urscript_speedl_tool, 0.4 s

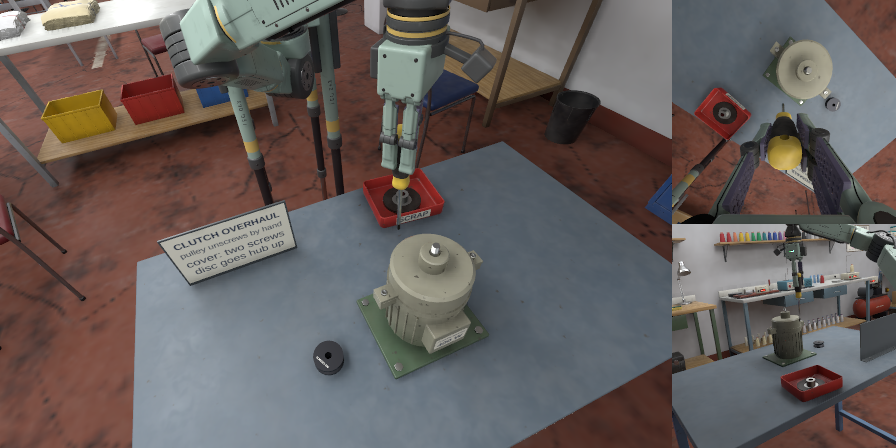R 75 278 387, 0 100 -1, -50 -1 -87, 31. Base. Camera 628, -6 74 67, 100 8 0

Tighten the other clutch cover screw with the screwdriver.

speedl(in_tool([0.129, -0.077, 0.000, 0.01, 0.01, -1.98]), a=5)
rq_move(209)
set_base([0.000, 0.000, 0.000])
